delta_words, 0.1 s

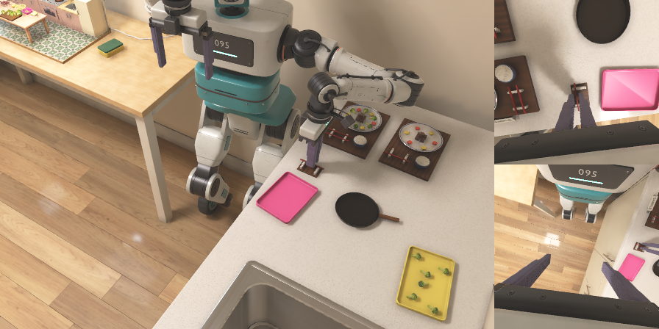R -164 713 1015, 0 100 0, 92 0 -40, 128. L 185 961 916, 0 100 0, -53 0 -85, 13. Base. Camera 991, 0 73 68, 100 0 0

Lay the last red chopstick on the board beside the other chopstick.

R right 0 L left 1 down 8 tipaway 0 B500500500
